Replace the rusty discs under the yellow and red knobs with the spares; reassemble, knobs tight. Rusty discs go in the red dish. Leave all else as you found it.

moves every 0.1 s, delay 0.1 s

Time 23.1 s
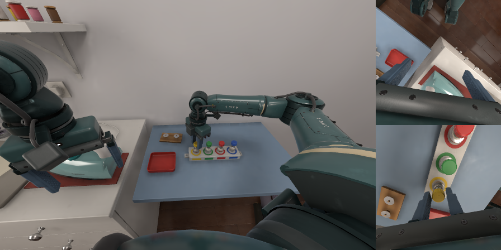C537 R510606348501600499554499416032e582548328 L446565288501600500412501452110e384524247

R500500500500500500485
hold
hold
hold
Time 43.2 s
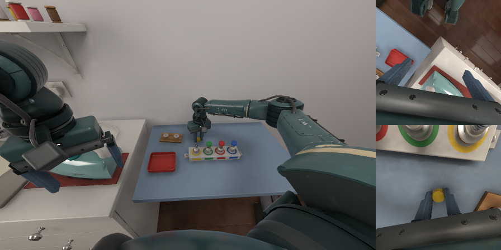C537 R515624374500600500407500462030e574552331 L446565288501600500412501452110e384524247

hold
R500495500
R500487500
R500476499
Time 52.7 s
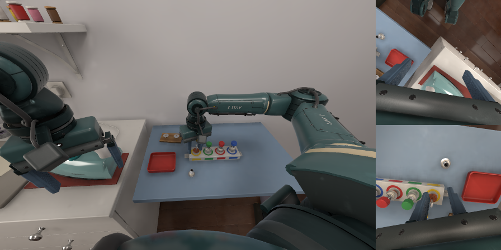C537 R510599339500600499407500463039e583542328 L447563289501600500412501453110e385522248

R505503526
R503517514
R502529505
R500534501
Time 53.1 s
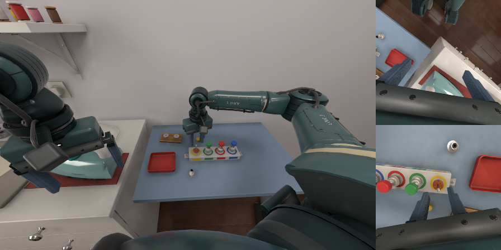C537 R512602348500600499407500463039e583542328 L447563289501600500412501453110e385522248

R500530500e497506501
R500520500e497503501
R500510500
R500504499500500500500
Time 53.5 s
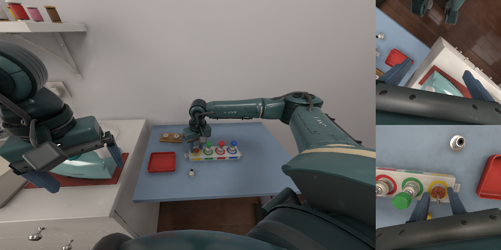C537 R510614348500600500407500462039e581547328 L446565288501600500412501452110e384524247

hold
hold
R500500500500500500484
hold
hold
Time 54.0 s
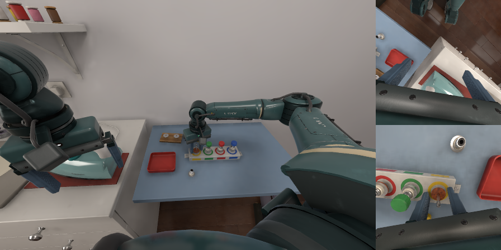C537 R510615347501600499407500462036e581548328 L446565288501600500412501452110e384524247

hold
hold
R500500500500500500492
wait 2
R500492500
R500482500
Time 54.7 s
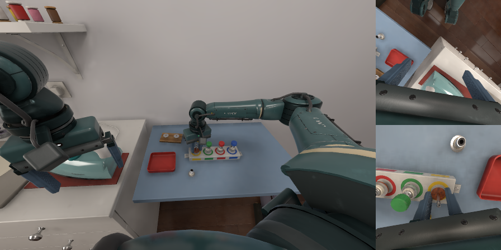C537 R510615348501600499407500462029e581548328 L446565288501600500412501452110e384524247

R500472500
R499467500
R496469499
R490476498
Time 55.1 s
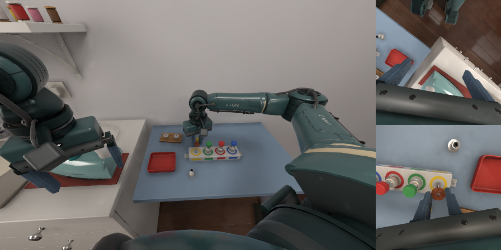C537 R510603348500600500407500462029e582545328 L446565288501600500412501452110e384524247

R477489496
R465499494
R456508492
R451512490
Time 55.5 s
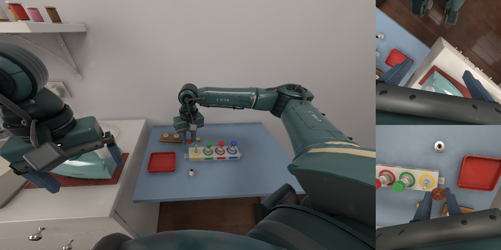C537 R499599346501600499407501462029e574543332 L445565288501600500412501452110e384524247

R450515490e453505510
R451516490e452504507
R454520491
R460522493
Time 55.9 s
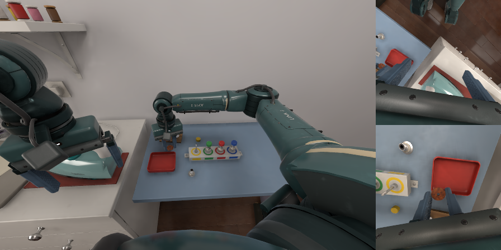C537 R478605342501600499407501462030e555545336 L446564288501600500412501452110e384524247

R473522495
R487519497
R496511499
R499504500
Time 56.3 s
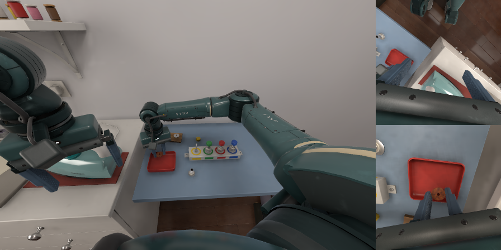C537 R469613340501600499407501462029e543549336 L446564288501600500412501452110e384524247

hold
hold
R501505500
R501511500
R501517501
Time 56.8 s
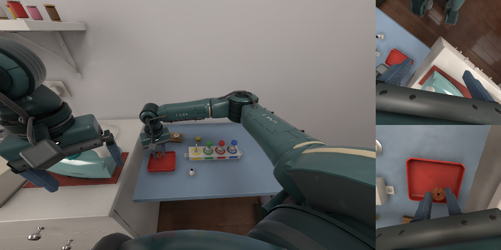C537 R468614340501600500407500462029e542549336 L446564288501600500412501452110e384524247

R500518501
R500515500
R500509500
R500504500
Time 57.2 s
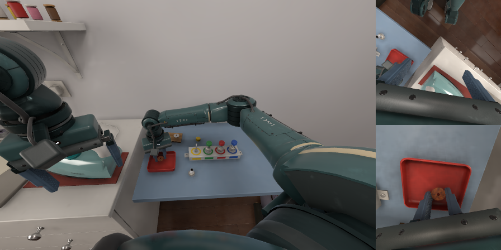C537 R469621340501600499407500462029e542553335 L446564288501600500412501452110e384524247

hold
hold
R500500500500500500510
R500500500500500500508
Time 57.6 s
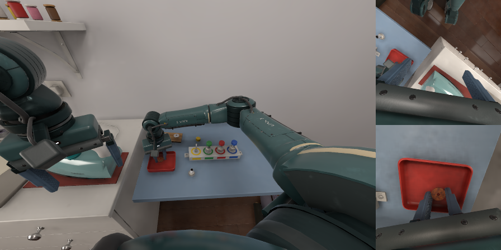C537 R469622340501600499407500462029e542553335 L446564288501600500412501452110e384524247

hold
hold
R500499500
R500492500
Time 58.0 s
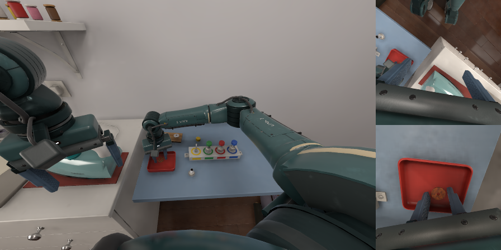C537 R469622340501600499407500462037e542553335 L446564288501600500412501452110e384524247

R500483500500500500505
R501475501
R502471505
R507474516
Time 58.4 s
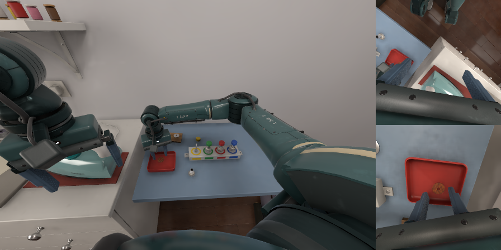C537 R469614340500600500407500462042e543550336 L446564288501600500412501452110e384524247

R512480528
R517489539
R519495545
R520500547
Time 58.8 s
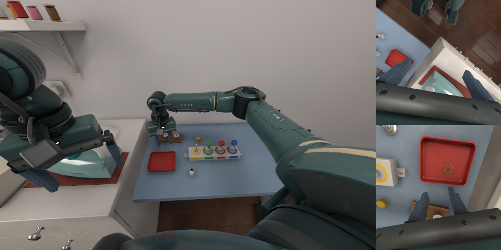C537 R474607353500600499407500462042e546546336 L446564288501600500412501452110e384524247

R520502547
R519506544
R516511538
R511515525
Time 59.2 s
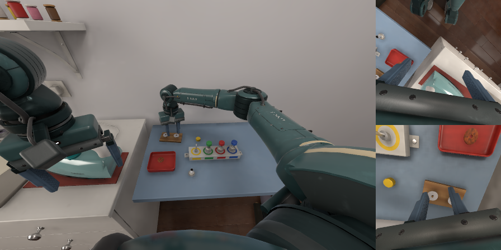C537 R483609372500600499407500462042e548547336 L446564288501600500412501452110e384524247

R506515513
R502510505
hold
hold
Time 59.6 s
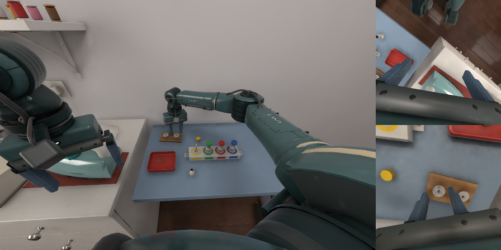C537 R485614377500600499407500462042e546549336 L446564288501600500412501452110e384524247

hold
R500504501
R499509502
R499511502
R499510501
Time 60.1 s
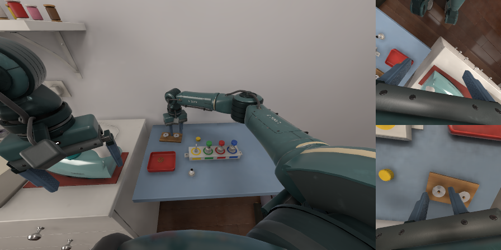C537 R485616378500600500407500462042e546550336 L446564288501600500412501452110e384524247

R500509500
R500507500
hold
hold
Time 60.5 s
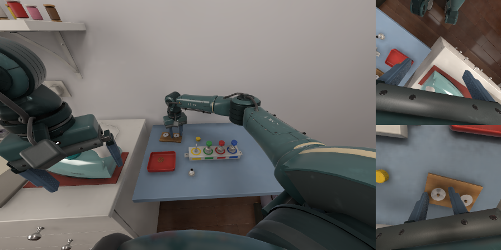C537 R484619378501600499407500462042e545552336 L446564288501600500412501452110e384524247

R500500500500500500479
hold
hold
hold
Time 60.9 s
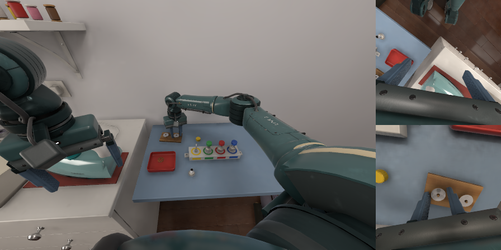C537 R484620378501600500407500462031e545552336 L446564288501600500412501452110e384524247

hold
hold
hold
R500500500500500500490
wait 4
R500493500
R500486500
R502478498
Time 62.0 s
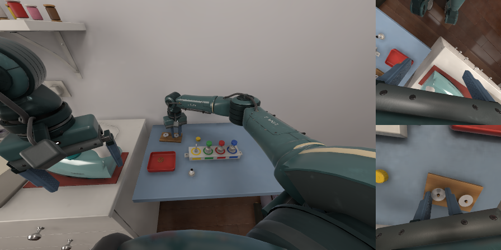C537 R484619378501600499407500462029e545551336 L446564288501600500412501452110e384524247

R505474494
R512473486
R519475478
R525479471
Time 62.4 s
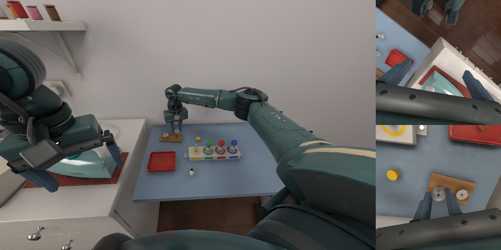C537 R487609375501600500407500462029e550547336 L446564288501600500412501452110e384524247

R528482467
R530485465e540491492
R530487465e539491490
R529490466
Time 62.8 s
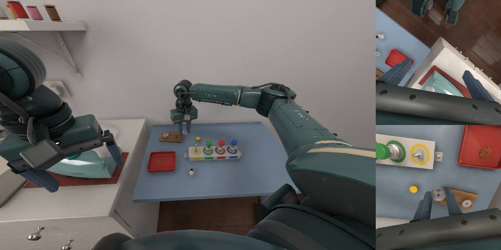C537 R498601362500600500407501462029e567543334 L446564288501600500412501452110e384523247

R527495468
R519502477
R512510485
R506514493
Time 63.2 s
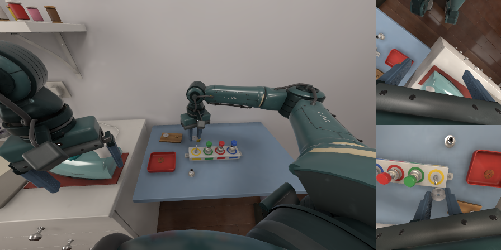C537 R508599350500600500407500462029e580542329 L446565288501600500412501452110e384524247

R502514497
R500509499
R500503500
hold
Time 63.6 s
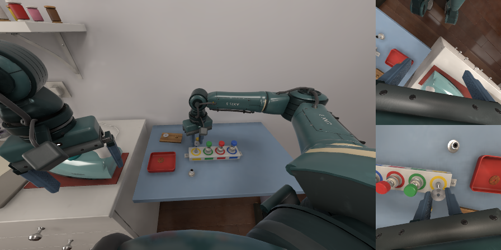C537 R510604347501600499407500462029e582544328 L446565288501600500412501452110e384524247

hold
R500502501
R500503501
R500504500
R500505500
R500508500
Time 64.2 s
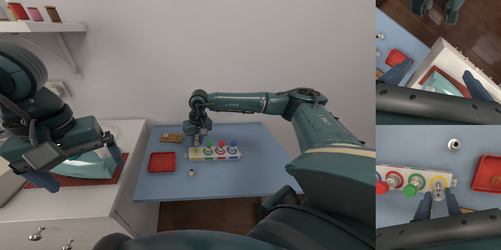C537 R510605348501600500407500462029e582545328 L446565288501600500412501452110e384524247

R500512500
R500516500
R500520500
R500518500
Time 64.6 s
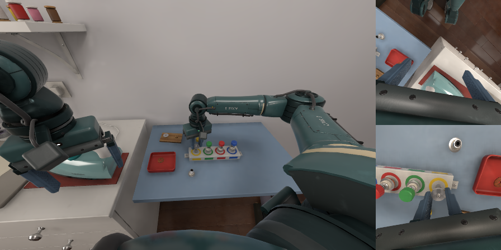C537 R510610348501600499407500462029e581546328 L446565288501600500412501452110e384524247

R500513500
R500507500
hold
hold
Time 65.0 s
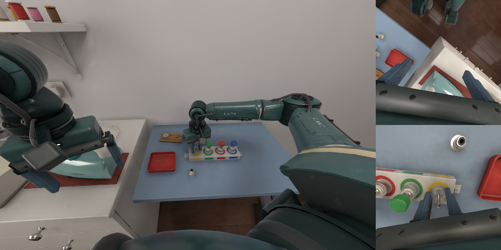C537 R510615348501600499407500462029e581548328 L446565288501600500412501452110e384524247

R500501500500500500510
hold
hold
hold
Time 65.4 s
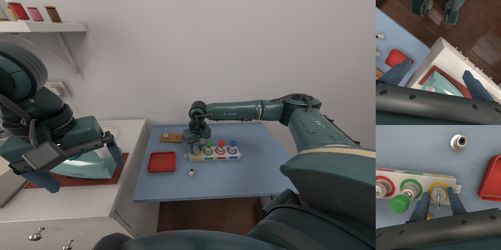C537 R510616348501600500407500462039e581549328 L446565288501600500412501452110e384524247

R500495500
R500488500
R500478500
R500468500
